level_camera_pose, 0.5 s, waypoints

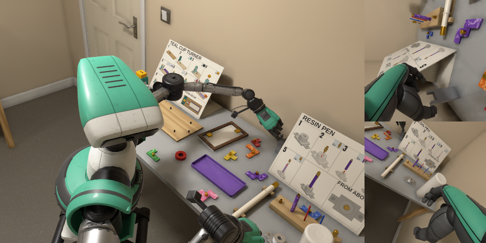R 182 759 476, 1 100 0, 81 0 58, 56, tips 15 11 124, 23 82 125, 6 82 125, -10 40 66, -21 39 60. L 473 935 1165, 59 78 21, -34 1 94, 38, tips 15 -10 124, 15 -83 125, 6 -44 74, -10 -40 66, -22 -39 59. Base. Camera 1068, 4 61 79, 100 -6 0
R546690369501600500581500558056t500500500i500500500m500500500r500500500l500500500 L618734541559578521466501594038t500500500i500500500m500500500r500500500l500500500 B500500500

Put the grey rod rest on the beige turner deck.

R546690369501600500581500558057 L629742544560577521467500594038
